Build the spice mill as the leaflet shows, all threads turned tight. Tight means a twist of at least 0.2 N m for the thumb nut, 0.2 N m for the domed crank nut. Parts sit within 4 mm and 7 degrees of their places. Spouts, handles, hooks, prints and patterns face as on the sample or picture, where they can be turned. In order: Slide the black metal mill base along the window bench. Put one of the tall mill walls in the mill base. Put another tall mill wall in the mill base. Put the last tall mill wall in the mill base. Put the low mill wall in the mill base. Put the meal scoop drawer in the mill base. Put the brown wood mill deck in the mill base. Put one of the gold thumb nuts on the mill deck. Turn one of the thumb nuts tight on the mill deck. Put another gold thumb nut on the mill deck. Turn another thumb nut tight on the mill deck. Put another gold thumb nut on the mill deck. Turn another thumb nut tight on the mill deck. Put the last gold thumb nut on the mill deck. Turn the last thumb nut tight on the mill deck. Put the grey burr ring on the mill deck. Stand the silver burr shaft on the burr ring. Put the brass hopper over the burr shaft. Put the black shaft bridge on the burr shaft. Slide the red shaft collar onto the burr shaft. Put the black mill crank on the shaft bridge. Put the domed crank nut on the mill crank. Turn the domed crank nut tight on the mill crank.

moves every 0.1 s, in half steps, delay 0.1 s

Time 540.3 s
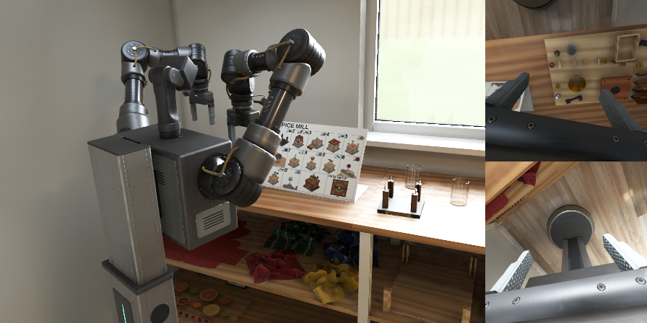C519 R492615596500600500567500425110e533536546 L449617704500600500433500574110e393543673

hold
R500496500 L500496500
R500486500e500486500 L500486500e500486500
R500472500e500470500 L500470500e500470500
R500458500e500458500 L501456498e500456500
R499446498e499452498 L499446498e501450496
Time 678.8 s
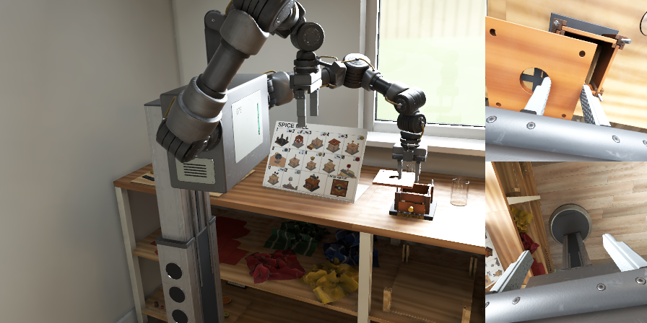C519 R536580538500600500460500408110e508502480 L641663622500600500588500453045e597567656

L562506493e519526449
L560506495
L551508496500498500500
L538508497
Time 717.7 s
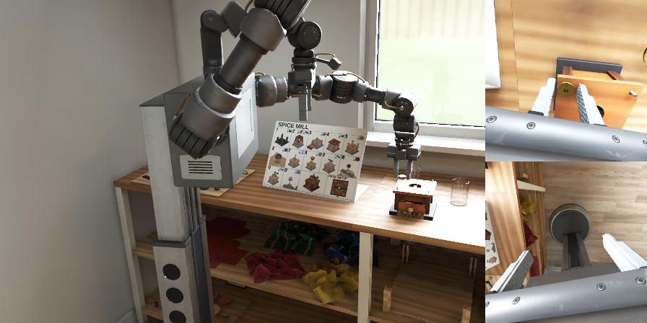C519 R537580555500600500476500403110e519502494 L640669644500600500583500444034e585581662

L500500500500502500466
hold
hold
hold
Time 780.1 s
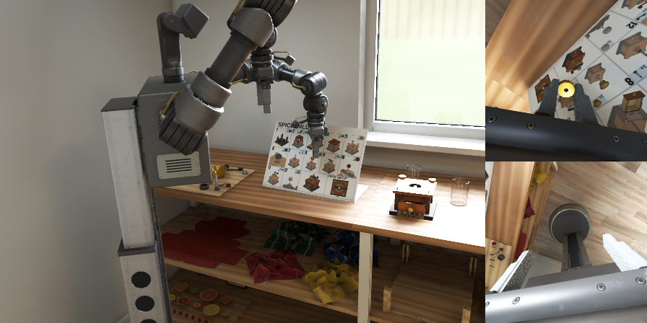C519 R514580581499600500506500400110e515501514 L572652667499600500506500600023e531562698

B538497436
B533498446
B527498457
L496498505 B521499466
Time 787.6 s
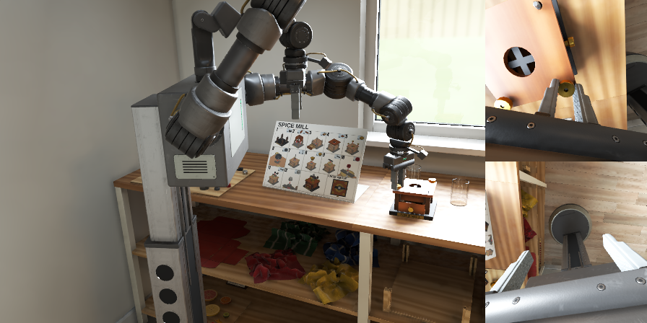C519 R531580561500600500482500402110e517501498 L628669621500600500406500467023e578573648

L500500500500630500500
L500500500500630500500
L500500500500622500500
L500500500500580500500
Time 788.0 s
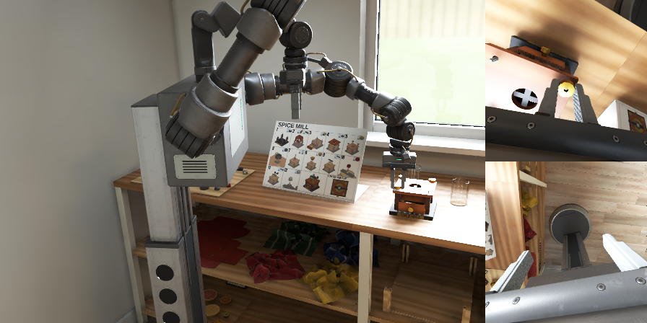C519 R531580561500600500482500402110e517501498 L628669621500600500413500549023e578570647

hold
hold
hold
L500500500500500500511
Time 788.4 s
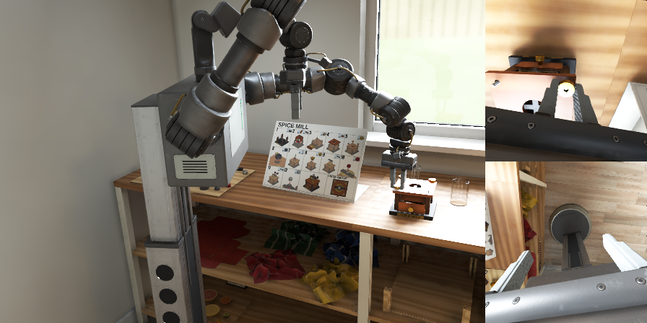C519 R531580561500600500482500402110e517501498 L628669621500600500422500562023e578569646

hold
hold
hold
L500500500500494500500
L500500500500456500500
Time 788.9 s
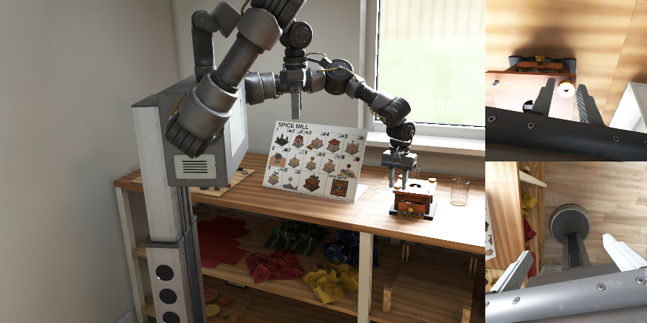C519 R532580561500600500482500402110e517501498 L628669621500600500421500562034e578569646

L500500500500412500500
L500500500500386500500
L500500500500380500500
L498500499502380501500
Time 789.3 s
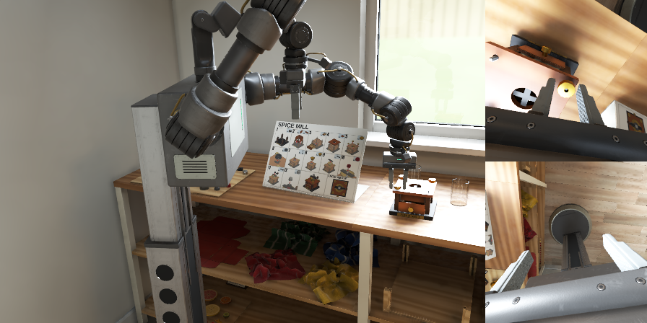C519 R532580561500600500482500402110e517501498 L628669621500600500400500509034e578573648

L498500499500380500500
L498500499500380500500
L499498502500378500500
L500500500500380500500
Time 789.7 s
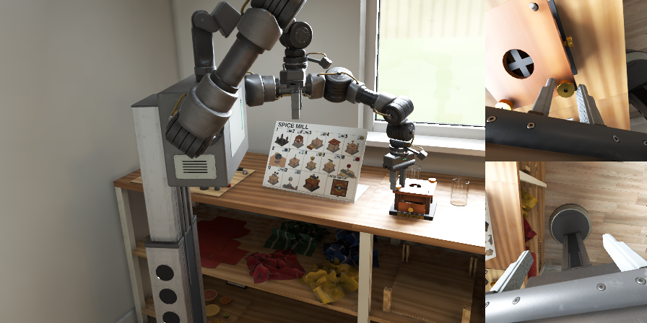C519 R531580561500600500482500402110e517501498 L628669621500600500433500426034e578578649

L500500500500380500500e502508501
L500500500500380500500
L501498498500380500500e501498498
L500500500500378500500e502498499
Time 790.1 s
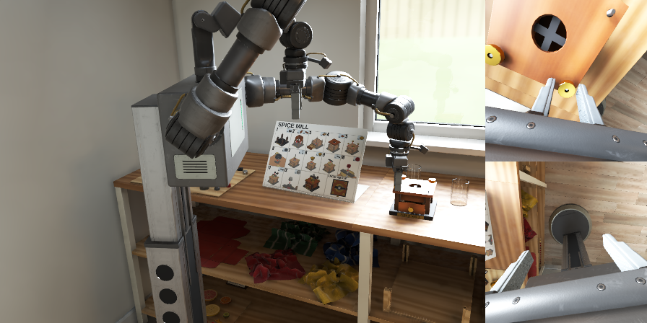C519 R532580561500600500482500402110e517501498 L628669621500600500496500400034e578580650

L500500500500378500500e502496499
L498500499500380500500e502500501
L498500499500380500500e502500501
L500500500500378500500
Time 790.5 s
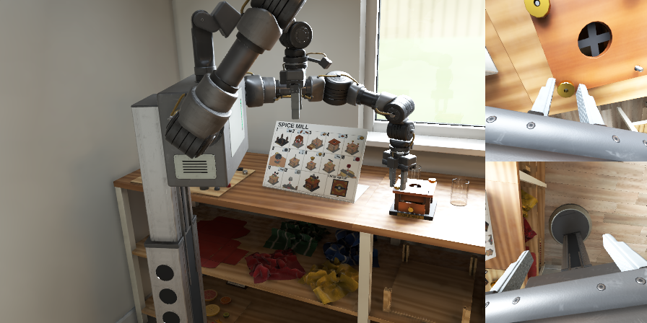C519 R532580561500600500482500402110e517501498 L628669621500600500570500429034e578579650

L500498500500378500500e502502501
L500500500500380500500e502496499
L498500499500380500500
L500498500500380500500e502500499
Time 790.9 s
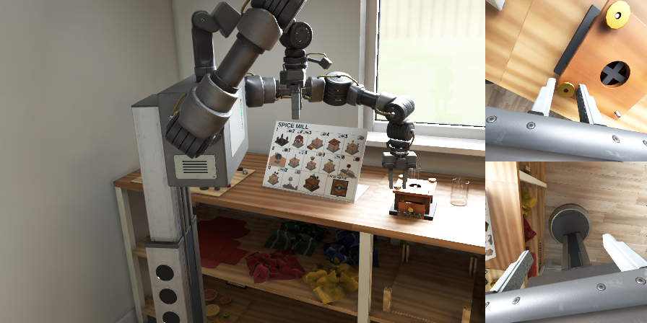C519 R532580561500600500482500402110e517501498 L628669621500600500599500513034e578580650

L499500502499380502500e503500497
L500500500500378500500e501496498
L500498500500378500500e500500500
L499500498500378500500e502500499
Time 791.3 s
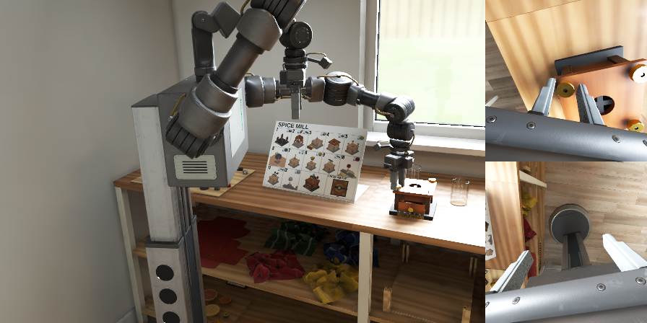C519 R532580561500600500482500402110e517501498 L628669621500600500567500575034e578580650

L500500500500388500500e502502499
L500500500500426500500
L500498500500466500500
hold
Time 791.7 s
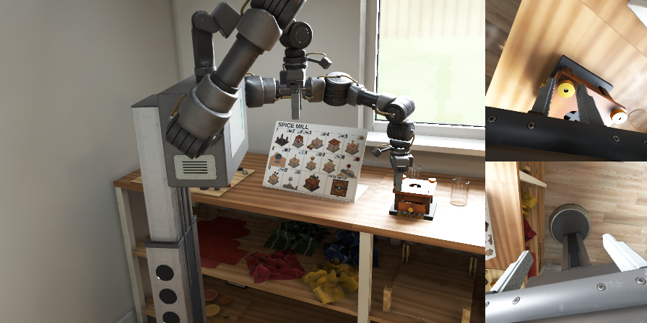C519 R532580561500600500482500402110e517502498 L628669621500600500508500600034e578580650

hold
hold
L500500500500502500466
hold
hold
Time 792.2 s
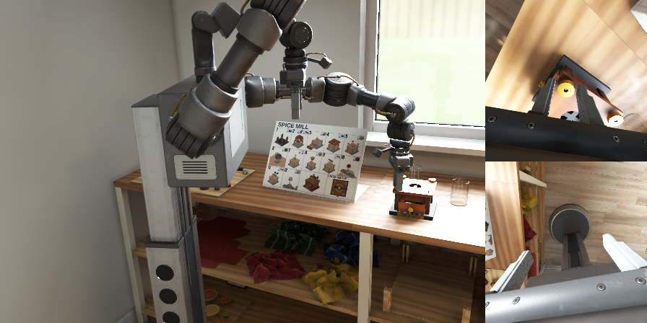C519 R532580561500600500482500402110e517502498 L628669621500600500509500600029e578580649

hold
hold
hold
L500498500500526500500
L500498500500572500500e501478496
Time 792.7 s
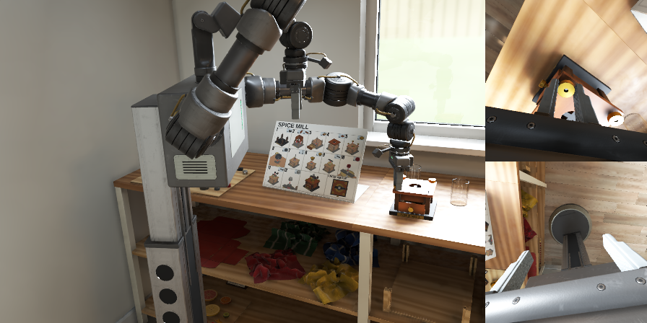C519 R532580561500600500482500402110e517502498 L628669621500600500513500599025e578580649

L500498500500612500500
L500498500500628500500
L500498500500628500500
L500498500500628500500
